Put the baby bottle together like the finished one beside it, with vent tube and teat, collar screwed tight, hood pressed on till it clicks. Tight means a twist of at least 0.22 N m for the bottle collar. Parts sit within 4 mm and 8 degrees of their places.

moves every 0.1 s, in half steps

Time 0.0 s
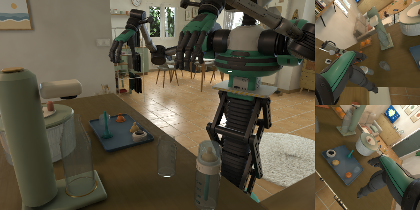C519 R461531514501600500435500424096t515488623i521606624m504606625r487607622l472604602e499536594 L523522412501600501565499576096t515512623i521394624m504394625r487393622l472396602e616509429

hold
B502501501
B508502502
B515504505
B523506507
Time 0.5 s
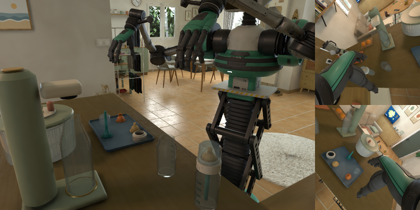C519 R460531510501600499436500423096t515488623i521606624m504606625r487607622l472604602e497536591 L523521409500600500564500577096t515512623i521394624m504394625r487393622l472396602e615509426

B529509509
B534510510
R499500494 L499502494 B537511511
B538511512
B536511512
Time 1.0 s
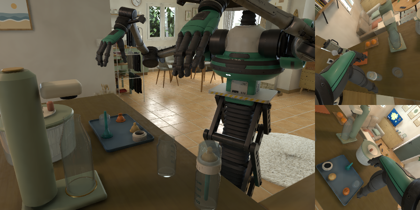C519 R453531485501600500439500421096t515488623i521606624m504606625r487607622l472604602e488536570 L519522386501600501561499579096t515512623i521394624m504394625r487393622l472396602e612509409

B533509511
B530508509
B525507507
B518505505
B510503503
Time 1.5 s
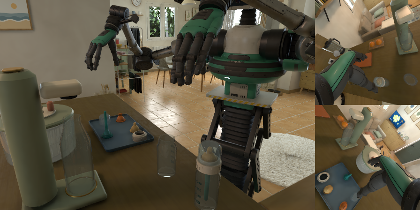C519 R448532467501600500441501419096t515488623i521606624m504606625r487607622l472604602e480536552 L518522371501600501559499581096t515512623i521394624m504394625r487393622l472396602e610509396

hold
hold
hold
hold
hold
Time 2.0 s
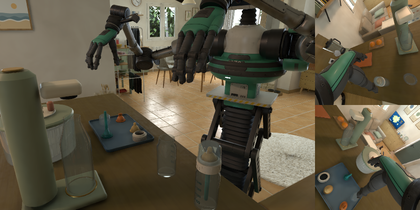C519 R449531468501600500441500419096t515488623i521606624m504606625r487607622l472604602e480536551 L518522372501600501559499581096t515512623i521394624m504394625r487393622l472396602e610509395

hold
hold
hold
hold
hold
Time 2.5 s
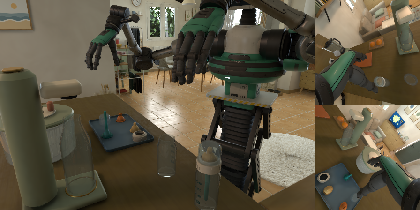C519 R449531468501600500442500419096t515488623i521606624m504606625r487607622l472604602e480536551 L518522371501600501559499581096t515512623i521394624m504394625r487393622l472396602e610509395

Ri501500500r500494501l500499500
Ri502500500m501500500r500467498l502482507
Rm502500500r502439474l505451500
Rm502500500r502447453l507439474
Ri501500500r504473453l505459452
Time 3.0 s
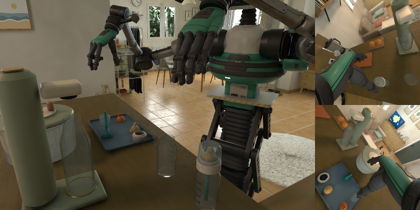C519 R449531468501600500441500419096t515488623i523606624m506606625r490542585l478542589e480536551 L518522371501600501559499581096t515512623i521394624m504394625r487393622l472396602e610509395

Rr502494474l503486463
Rr500499492l500500483
Rr500500495l500501494
hold
Rr500500498 Li501500500r500507501l500501500
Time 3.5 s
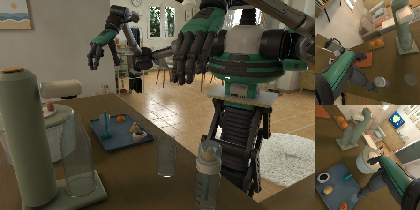C519 R449531468501600500442500419096t515488623i524605624m506606625r490540567l478539559e480536551 L518522371501600501559499581096t515512623i521394624m504394625r487393622l472396602e610509395

Rr500500499 Li502500500m501500500r500533498l502518507
Lm502500500r502561474l505549500
Lr502553453l507561474
Li501500500r504527453l505541452
Ll503514463
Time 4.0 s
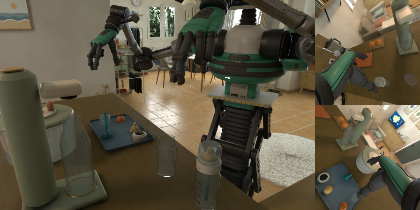C519 R449531468501600500442500419096t515488623i524605624m506606625r490540566l478539559e480536551 L518522371501600501559499581096t515512623i523395624m506394625r490460573l479462569e610509395

Lr500501492l500500483
Lr500500498
R500506497500498500500t500505501i500492501m500495500 Lt500495501i500508501m500505500r500499496l500499497
R500522494500496500500t500510501i500486501m500489500 Lt500490501i500514501m500511500
R498548487500490500500t500511501i500487500m500488500 Lt500489501i500513500m500512500r500500498
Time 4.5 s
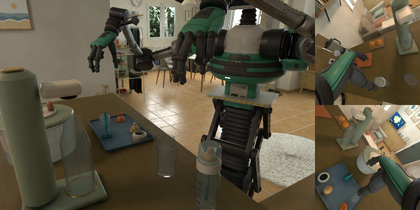C519 R449534467501600500443500418085t515495624i524594626m506598625r490540566l478539559e480537551 L518522371501600501559499581085t515505624i524406626m506402625r490459566l478461560e610509395

R496578480500484500500t500513500i500489500m500488500 Lt500487500i500511500m500512500
R492598475502480501500t500512500i500488500m500488500 Lt500488500i500505500m500512500
R492608475500480503500t500512500i500489500m500488500 Lt500489500i500505500m500511500
R495604478499484502500t500506500i500495500m500490500 Lt500494500i500505500m501505500
R497594485500490500500t500504500i500498500m500495500 Lt500496500i500502500
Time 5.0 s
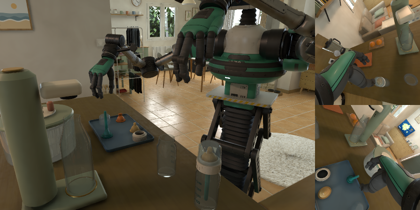C519 R447560461500600500457500410053t515511624i524579625m506580625r490540566l478539559e486548553 L518522371501600501559499581057t515489624i524417625m506417625r490460566l478461560e610509395

R498574493500494500500t500503500i500499500m500497500 Lt501484499i499509500m500508499r500500498l501500498
R500550497t500499500m500499500 Lt500498500i500502500m500502500r500500499l501500500
R500528500t500507499i500495499m500495499r500501499 Lt500504500m500499500r500500501
Rt500501500i500499500m500499500r500501500 Li501497500r500500501l500500501
Rt500506500i500498500m500498500
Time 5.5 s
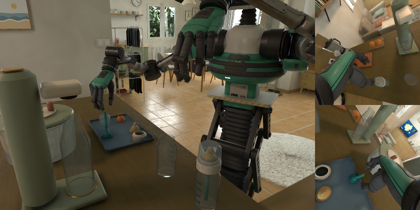C519 R447570460500600500459500409045t515516624i524576625m506576625r490540565l478539559e489552554 L518522371501600501559499581053t515487624i524419625m506418625r490460566l479461560e610509395

Rt500499500i500502500m500502500r500500501 Li500499500
Ri500502500
hold
hold
hold
R501498498
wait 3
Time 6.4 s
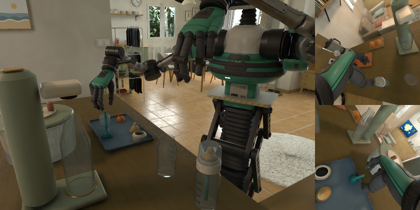C519 R447570460500600500458500409048t515515624i524578625m506578625r490540566l478539559e489552554 L518522371501600501559499581055t515489624i524418625m506418625r490460566l479461560e610509395

R499506502t500505500i500495500m500496500
R497514500
R498526499t500505500i500495500m500496500
R498534499t500504500i500496500m500496500
R498536499i500496500m500496500
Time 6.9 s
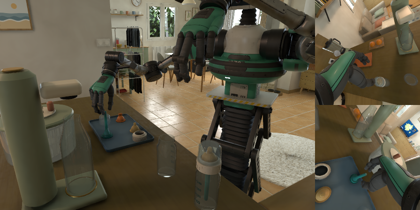C519 R446576460500600500458500409036t515521624i524571625m506572625r490540566l478539559e490553554 L518522371501600501559499581055t515489624i524418625m506418625r490460566l479461560e610509395

R498532499t500503500m500496500
R500522500t500504500m500499500r500500499
R500512500t501517496i499492498m500493498r500500497l501501498
R500506500t500501500i500499500m500499500r500499500l501500500
Rt501510498i500495499m500494499r500500499l500500499
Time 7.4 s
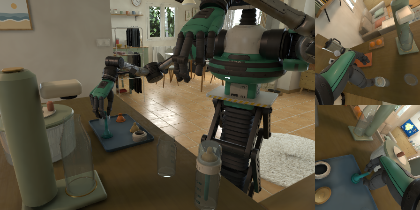C519 R446580460500600500458500409021t516530623i523566625m506567624r490540565l479539559e491555554 L518522371501600501559499581055t515489624i524418625m506418625r490460566l479461560e610509395

Rt499492502i501504501m500503501r500500501l500500501
Rl500500501
Rt499497501i500500501m500499501
Rt500504500i500496500
Rt500505500i500495500m500496500
